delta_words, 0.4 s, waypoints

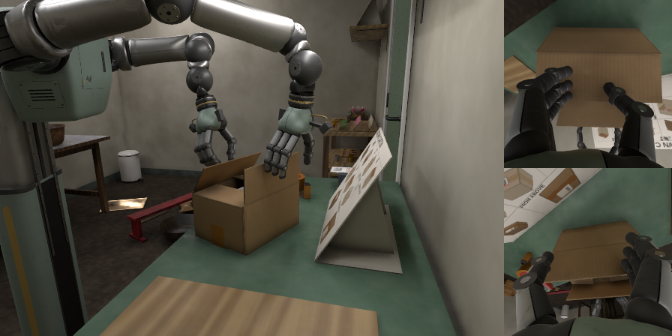R 96 211 810, -11 99 11, -71 0 -70, 110, tips 0 -65 145, 23 63 147, 0 63 147, -23 63 147. L -94 220 923, 24 94 -24, 70 0 71, 48, tips 0 34 145, 23 -31 146, 0 -32 146, -23 -33 147. Base. Camera 427, -1 26 97, 100 3 0

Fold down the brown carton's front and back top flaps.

R left 34 down 14 away 50 tipaway 5 tipleft 5 open 1t500500500i500500500m500500500r500500500 L right 3 down 7 near 3 tipaway 0 open 1t500500500i500500500m500500500r500498501 B500500500
